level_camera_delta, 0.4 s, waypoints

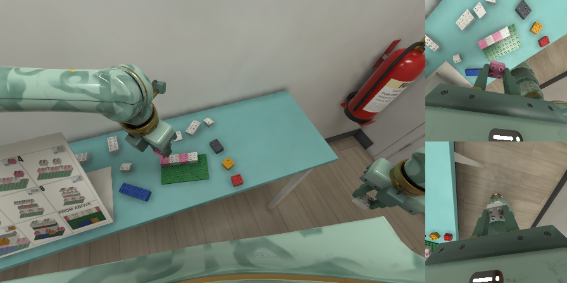R 385 491 144, -1 100 0, 70 1 -72, 30. L -130 424 251, 6 99 10, 86 1 -51, 30. Base. Head -9 57. Camera 622, 0 84 54, 100 0 0

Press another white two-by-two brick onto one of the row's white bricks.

R500500500500500500490 L557578547501563500470 B500500500
